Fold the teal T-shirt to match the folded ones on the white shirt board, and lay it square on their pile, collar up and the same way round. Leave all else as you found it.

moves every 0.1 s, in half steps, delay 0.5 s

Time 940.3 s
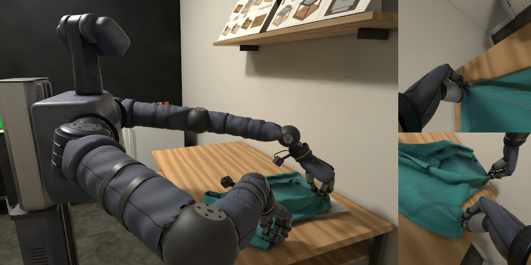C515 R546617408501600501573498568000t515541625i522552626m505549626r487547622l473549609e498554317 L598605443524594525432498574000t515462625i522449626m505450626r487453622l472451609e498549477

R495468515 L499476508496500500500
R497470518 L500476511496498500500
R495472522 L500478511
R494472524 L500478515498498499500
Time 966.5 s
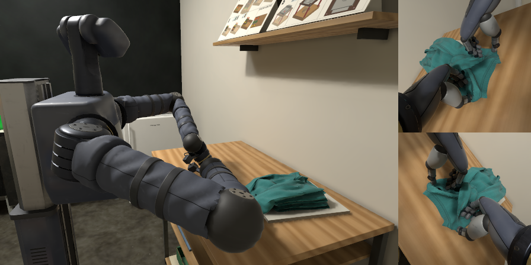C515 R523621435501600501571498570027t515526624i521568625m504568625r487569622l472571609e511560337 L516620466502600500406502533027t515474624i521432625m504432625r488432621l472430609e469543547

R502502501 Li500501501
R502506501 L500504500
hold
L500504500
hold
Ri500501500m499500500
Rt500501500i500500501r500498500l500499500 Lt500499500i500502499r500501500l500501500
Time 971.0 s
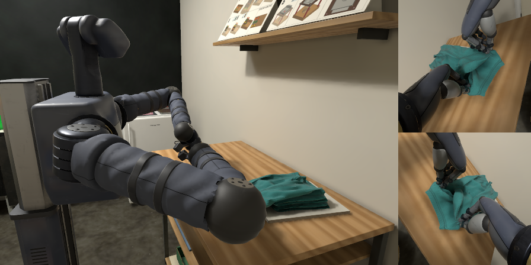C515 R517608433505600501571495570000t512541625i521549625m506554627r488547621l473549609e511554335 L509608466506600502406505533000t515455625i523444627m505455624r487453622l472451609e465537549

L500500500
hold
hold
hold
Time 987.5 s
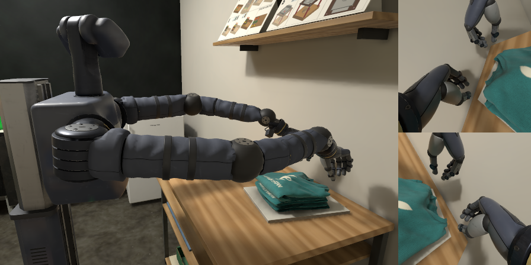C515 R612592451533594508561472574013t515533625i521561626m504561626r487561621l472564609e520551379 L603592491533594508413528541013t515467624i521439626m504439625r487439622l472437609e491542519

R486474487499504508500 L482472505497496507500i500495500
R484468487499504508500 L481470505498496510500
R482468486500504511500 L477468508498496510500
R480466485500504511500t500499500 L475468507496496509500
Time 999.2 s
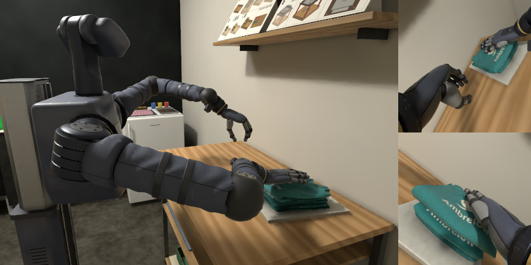C515 R572612459541590517583456535030t555604574i527644597m504654602r482645597l461619590e518561363 L541577510520598505406518530030t515476624i521431626m504431625r487430622l472429609e442525560

R497456471494490508500 L525494483
R497456466495488507500 L528494480501500503500
R497456462497488507500 L532494477501500503500
R497458457496490509500 L533492473498500504500
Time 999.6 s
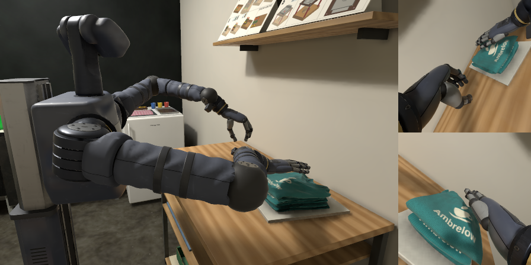C515 R572602457537591517583459539030t555604574i527644597m504654602r482645597l460620588e519555360 L542577510519598504406517530030t515476624i521431626m504431625r487430622l472429609e444525559

R495460456496492509500 L535490474
R496464455497492507500 L537490475499500502500
R495466456498492506500e483464460 L535490474
R495468456496492505500e484468462 L533492473e534486471
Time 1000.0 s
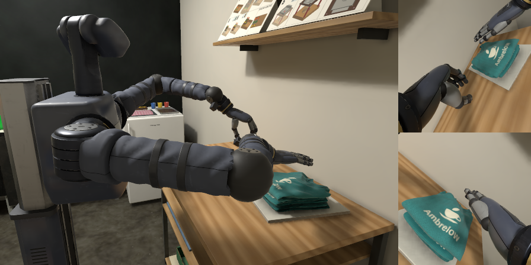C515 R571593451531594517581465547030t555604574i527644597m504654602r482645598l460620588e518546351 L547576506517598504406515530030t515476624i521431626m504431625r487430622l472429609e451523555

R495470461496492505500l500502497e484478467 L532492477499500502500
R495476465498494506500e484480471 L528492480
R497482471498496506500e486484477 L522496484
R498490484 L513498490
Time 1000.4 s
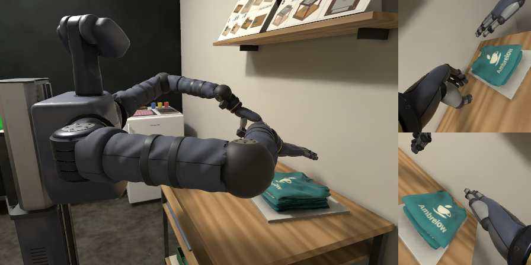C515 R570584441524596516579471554030t555604574i527644597m504654602r482645598l460621588e515539342 L556574499515599503405513530030t515476624i521431626m504431625r487430622l472429609e460521550

R500494496
hold
hold
R490498487 L514504493500502500500t500494500i500506500m500505500r500505500l500505500
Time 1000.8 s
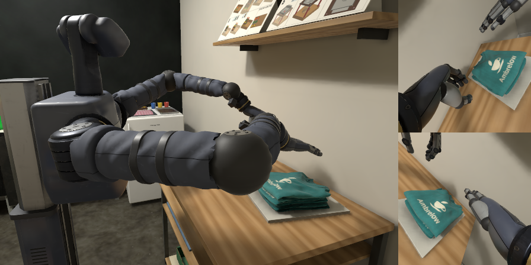C515 R569579433520597515578475557030t555604574i527644597m504654602r482645598l461620588e511534336 L561573495514599503405512529030t515476624i521431626m504431625r487430622l472429609e466519545

R482498477499498502500 L529510484501502498500
R477498468 L536514477502502496500t500494500i500506500m500505500r500505500l500505500
R474498465 L541516476502502496500t501497499i500503499m500501499r500504500l500504500
R470496463499498502500 L543518477502502496500t502485495i500508497m500504498r500503500
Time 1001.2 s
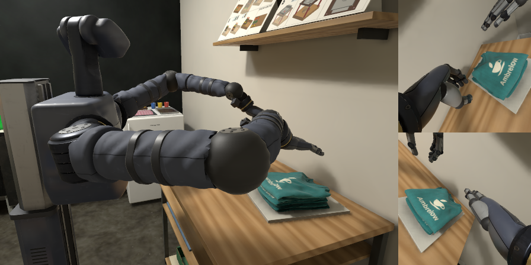C515 R569578432519597515578476558030t555604574i527644597m504654602r482645598l461620588e511534335 L562572494514599503405512529030t515476624i521431626m504431625r487430622l472429609e466519544

R469496460497498503500 L545520476502502496500t500496499i500503499m500501500
R468496458497498503500 L546522474502504494500t501487496i499507498m500504499
R466496457498498504500 L547524472502504494500t502480491i499511496m501506498
R466496459498498504500 L547524472502504494500t503476488i499514495m501508497e535518460
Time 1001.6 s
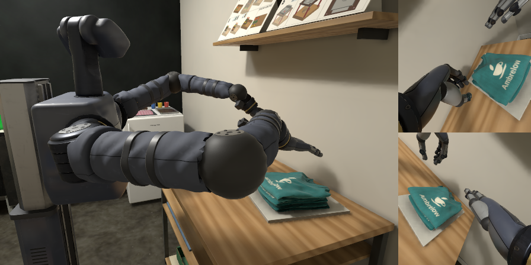C515 R565578427519597515577476559030t555604574i527644597m504654602r482645598l461620588e507534329 L569575491515599503406513531018t515470624i521437626m504436625r487435622l472434610e472521539

R467496460497498503500 L543528475502502494500t499507503i500496502m500498501e533518460
R467496460496498505500 L539530480501502494500t499515506i501494502m500495503e529520464
R468498462 L534528482501504494500t499516506
R471498466498496504500 L529528484502504494500t500509503
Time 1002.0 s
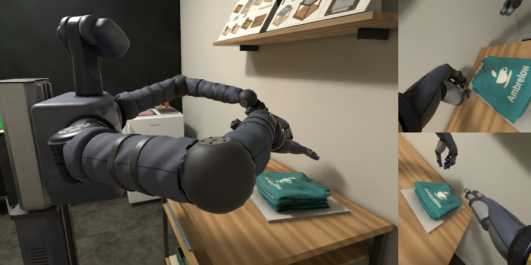C515 R558577418517598513577478560030t555604574i527644597m504654602r482645598l461621588e501534320 L579579486518598504407515534002t516458621i521444623m504439624r487438622l472436609e480525532

R472498468498496504500 L523530486502504494500
R475498472497498503500 L515530491502502494500
R478498475497498503500 L509528495
R478498480 L506528496
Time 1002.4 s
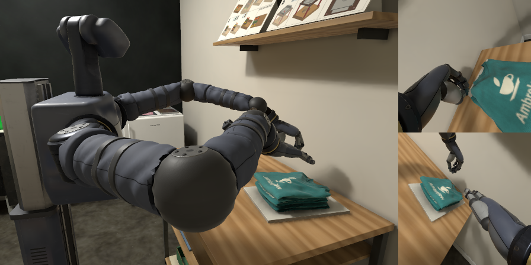C515 R551576409515598512577481561030t555604574i527644597m504654602r482645598l461621588e494535313 L588585481521598505408518536007t515462623i521441625m504439625r487438622l472436609e487530524

R482500481 L505528498
R484500482499498502500 L503526497
R487500486 L503524499
R488500488 L503524499
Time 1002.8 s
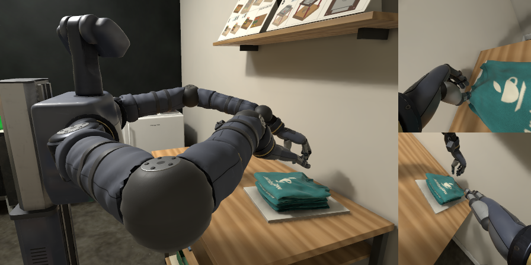C515 R545576402512599510576484564030t555604574i527644597m504654602r482645598l461621588e488536308 L592592478525597506410521538014t515468625i521439625m504439625r487438622l472436609e489534520

R489500491 L502522501
R492500492499500502500l500499501 L500518500
R494500493l499502497 L500516500
hold
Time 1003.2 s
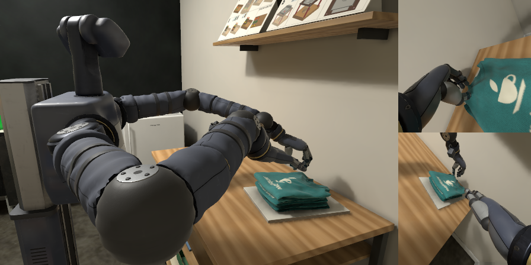C515 R541576399511599510575485564030t555604574i527644597m504654602r482645598l461621588e483537305 L593597477525597506410521538014t515468625i521439625m504439625r487438622l472436609e490538519

R498500499
hold
hold
Rl500502497 L497502503
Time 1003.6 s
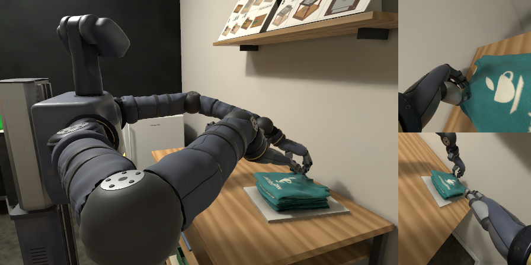C515 R539576397511599510575486565030t555604574i527644597m504654602r482645598l461620589e481537303 L594602477525597506410521538014t515468625i521439625m504439625r487438622l472436609e491541518

L495504507
L494504513
L494504515
L492502514e493492512
L492502514e493492512
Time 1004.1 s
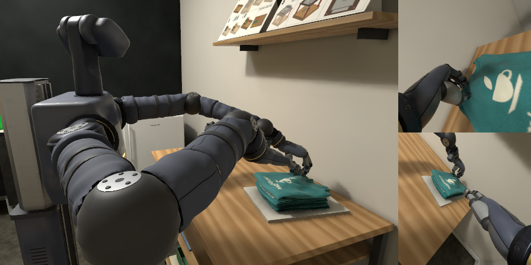C515 R539576396510599510575486565030t555604574i527644597m504654602r482645598l460621588e481537303 L594602477525597506410521538014t515468625i521439625m504439625r487438622l472436609e491541518

L492500514e492496514
L492502514500502500500e492498514
L492502514
L494500513
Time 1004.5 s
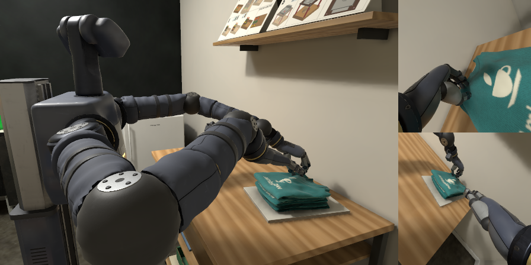C515 R539576396510599510575486565030t555604574i527644597m504654602r482645598l461620588e481537303 L592603480525597506410521538014t515468625i521438625m504439625r487438622l472436609e489540521

L495494511
L496486509
L495480507
L496476505
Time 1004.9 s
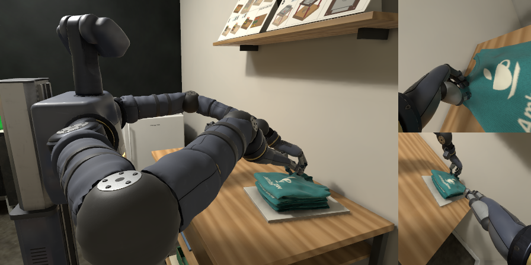C515 R539576396510599510575486565030t555604574i527644597m504654602r482645598l461620588e481537303 L591604483525597506410521539014t515468625i521438625m504438625r487438622l472436609e488540524

L498476504
L498480504
L499488502
hold
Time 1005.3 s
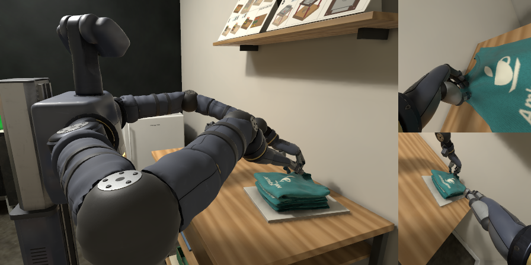C515 R539576396510599510575486565030t555604574i527644597m504654602r482645598l461620588e481537303 L590602485525597506410521539014t515468625i521438625m504438625r487438622l472436609e487538526

hold
hold
L501488503499498502500t500504500i500496500m500496500r500496500l501496500
L501476507t500513500i500488500m500487500r500490500l500487500
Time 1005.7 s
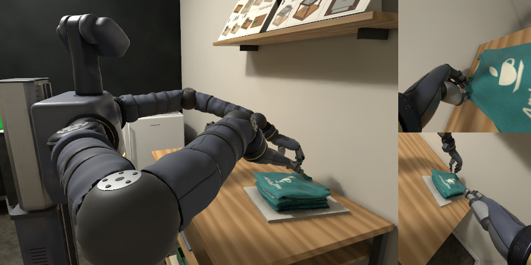C515 R539576396510599510575486565030t555604574i527644597m504654602r482645598l461621588e481537303 L589597486525597506410521539014t515468625i521438625m504438625r487438622l472436609e486536527

L502466510498498504500i500488500r500490500
L503460512498498506500r500491500
L503456512498498506500
L503454514499498506500
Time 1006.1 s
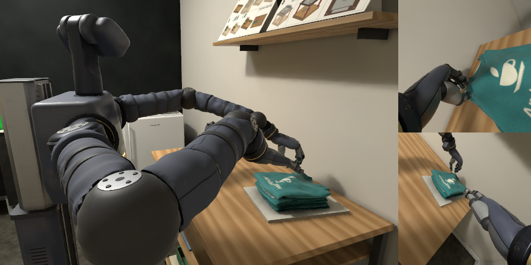C515 R539576396510599510575486565030t555604574i527644597m504654602r482645598l461621588e481537303 L589597486525597506410521538015t515468625i521438625m504438625r487437622l472436610e486536527

L504450517499496508500e501478492
L503450512497496507500e502478490
L503454512498498506500e501482492
Rl500499501 L503458512498498506500
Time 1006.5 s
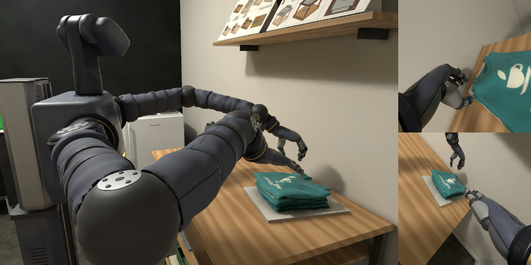C515 R539576396510599510575486565030t555604574i527644597m504654602r482645598l461621588e481537303 L590588488521598505409518537039t515480625i521426625m504426625r487426622l472424610e485534527

Rl500502497 L503466512
L502472510498498504500
L502482505
hold
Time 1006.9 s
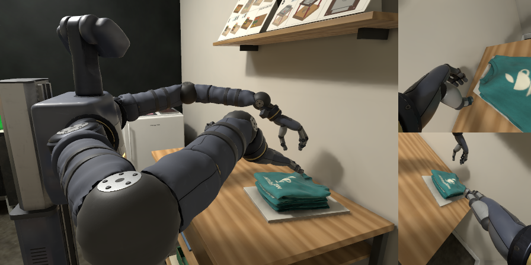C515 R539576396510599510575486565030t555604574i527644597m504654602r482645598l461621588e481537303 L591577492516599504407514534040t515481625i521426625m504426625r487425622l472423610e486530525

hold
Rl499502497
hold
hold
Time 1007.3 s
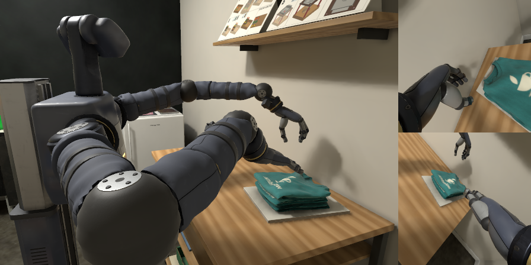C515 R539576396510599510575486565030t555604574i527644597m504654602r482645598l461621588e481537303 L591572493514599503406512533040t515481625i521426625m504426625r487425622l472423610e486528524

L483500504t500507500i500493500m500493500r500493500l501493500
L467498505501498498500t500516500i500484500m500484500r500485500l501484499
L457496508t500523499i500477500m500479500r500478500l500479496
L453496508t500525498i500475499m500475500r500476500l500482493
L448496510501500498500r500485499l500488494e459478543
L441498509501498498500r500491499l500493496e454476546
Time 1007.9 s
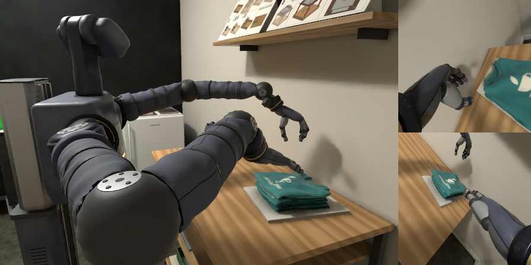C515 R539576396510599510575486565030t555604574i527644597m504654602r482645598l461620588e481537303 L590572493514599503406512533042t515482625i521424625m504424626r487423622l472422610e485528525

L437496510499498497500l499495497e451482547
L432496510499498497500e448484545
L429496513501498498500e444486543
L427494512501498498500e442488543
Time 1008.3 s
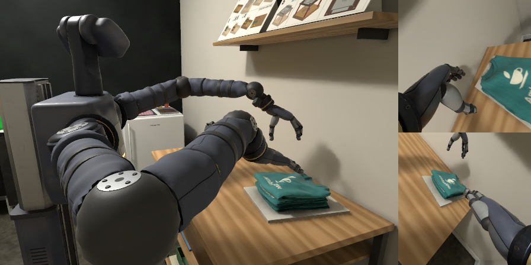C515 R539576396510599510575486565030t555604574i527644597m504654602r482645598l461620588e481537303 L580572495515599504406513532096t515509623i522395624m504396626r487396622l473401605e477524535

L425494513501498498500e440494542
L425494513499498497500e439498539
L425496513499498497500
L423496512501498498500
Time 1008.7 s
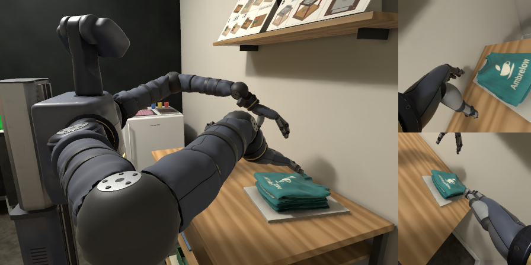C515 R539576396510599510575486565030t555604574i527644597m504654602r482645598l461620588e481537303 L566571497518598504406516531096t515512623i521395625m504394626r487393621l473399604e466520545

L425496513501498498500
L427494512501498498500
L429496513501498498500
L432496512501498498500e438512523
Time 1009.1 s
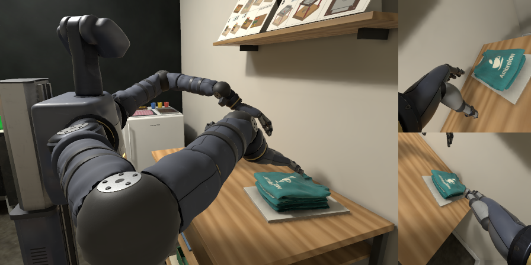C515 R539576396510599510575486565030t555604574i527644597m504654602r482645598l461620588e481537303 L550569500521598504406519529096t515512623i521395625m504394626r487393621l473399604e453519553

L436496512
L440496509500498500500
L446498509500498500500
L451498507501498498500
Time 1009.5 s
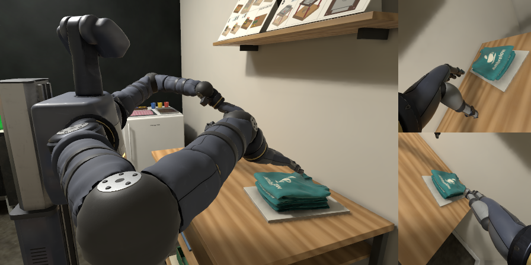C515 R539576396510599510575486565030t555604574i527644597m504654602r482645598l461621588e481537303 L532568503523597505406521527096t515512623i521395625m504394626r487393621l473399604e439523560

L457496508
L465496506
L480498502500500500500
hold
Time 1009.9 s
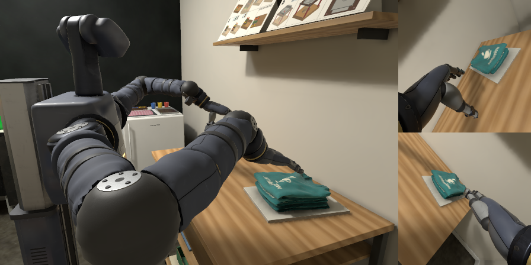C515 R539576396510599510575486565030t555604574i527644597m504654602r482645598l461621588e481537303 L520568505524597506406522526096t515512623i521395625m504394626r487393621l473399604e427527564

L500502500
Rl500499501
Rl500502497
hold
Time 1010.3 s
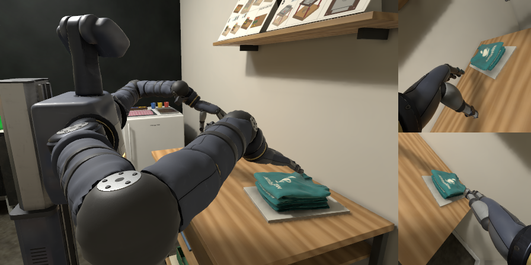C515 R539576396510599510575486565030t555604574i527644597m504654602r482645598l461621588e481537303 L514567506525597506406523526096t515512623i521395625m504394626r487393621l473399604e420531565

Rt501500500
Rt513490506i499494507m500497504r500499501
Rt523464523i497486515m500486513r501493507l500500499
Rt511435540i495470523m500471520r503484514l503496504
Rt475413545i496470520m500460519r504476517l507492508
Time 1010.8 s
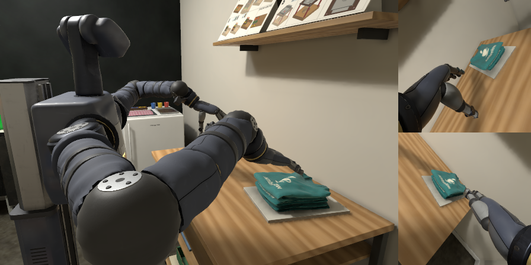C515 R539576396510599510575486565030t555604574i527644597m504654602r482645598l461620589e481537303 L513567506525597506406523525096t515512623i521395625m504394626r487393621l473398604e420531565

Rt445418529r504475515l509487511
Rt450450512i499489505r503481509l507491507
Rt472472498m500493500r502486506
Rt487488497l502497502
Rt492494498r500496501l501499501
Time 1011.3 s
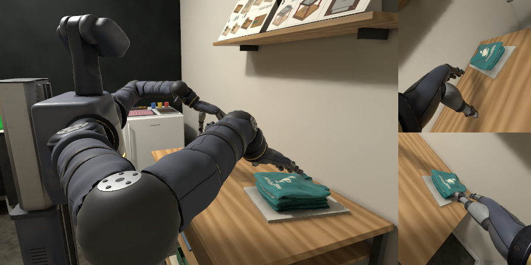C515 R539576396510599509575486565054t576559604i523622616m504632619r484634608l463616593e481537303 L514567506525597506406523525096t515512623i521395625m504394626r487393621l472398604e420531565

hold
Rt498500500
hold
hold
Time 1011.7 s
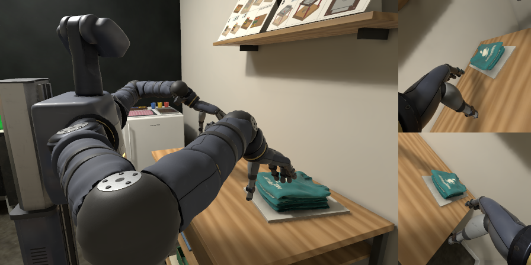C515 R539576396510599510575486565096t520490624i521606624m504607625r488608622l471603603e481537303 L514567506525597506406523525096t515512623i521395625m504394626r487393621l472398604e420531565

hold
hold
hold
hold
